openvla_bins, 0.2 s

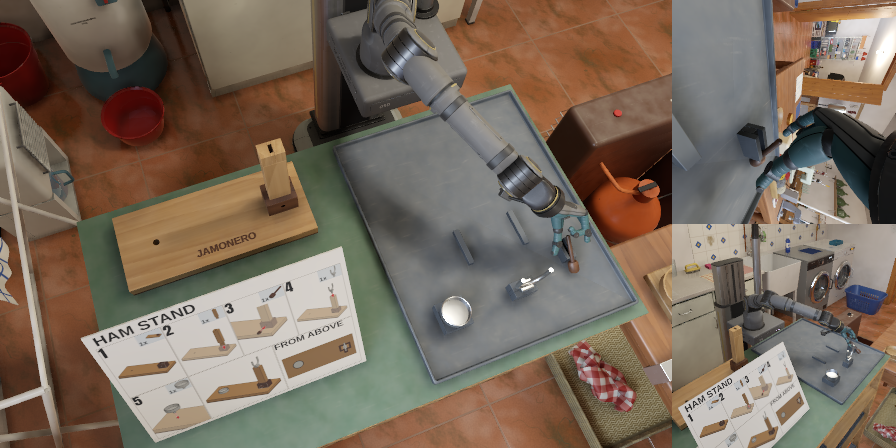R 480 40 1105, 24 88 40, 93 -32 15, 45, tips 12 -1 104, 13 76 105, 5 37 63. Base. Camera 1087, 1 -39 -92

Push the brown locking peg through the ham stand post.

129 132 129 128 129 130 114 128 128 128 128 122 128 128 128 128 128 128 128
